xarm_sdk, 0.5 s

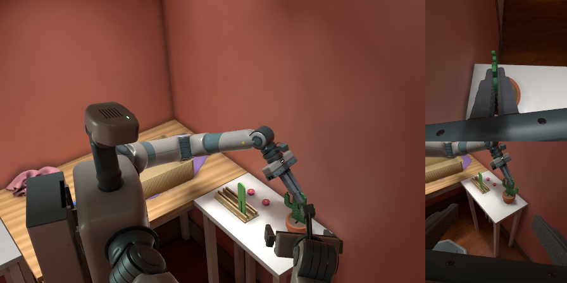R 457 -295 490, 24 81 -53, 93 -34 -12, 128. L 689 163 166, 35 -59 -73, -86 -51 0, 6. Base. Camera 51 -1132 1372, 21 81 -55, 96 -28 -6
right.set_servo_cartesian([457.0, -295.4, 490.4, -167.7, -57.1, 59.3])
right.set_gripper_position(850)
left.set_servo_cartesian([689.2, 163.4, 166.0, 179.7, -42.9, -59.2])
left.set_gripper_position(37)
base.move(0.0, 0.0, 0.0)

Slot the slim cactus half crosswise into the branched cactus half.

right.set_servo_cartesian([457.3, -294.9, 489.9, -167.9, -57.1, 59.5])
left.set_servo_cartesian([688.7, 164.0, 163.0, 179.8, -42.9, -59.2])
left.set_gripper_position(236)
base.move(0.0, -0.1, 0.0)
